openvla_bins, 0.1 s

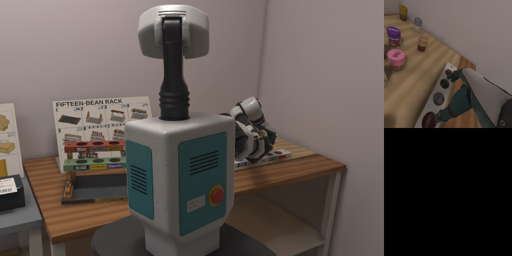R 310 77 1659, -10 93 37, 87 -10 49, 92, tips 15 -7 124, 24 100 126, 6 100 125, -10 40 66, -21 39 60. Base. Camera 612, 4 -96 -28

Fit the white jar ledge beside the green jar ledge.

128 129 128 128 128 128 243 128 128 128 128 128 128 128 128 128 128 128 128 128 128 128 128 128 128
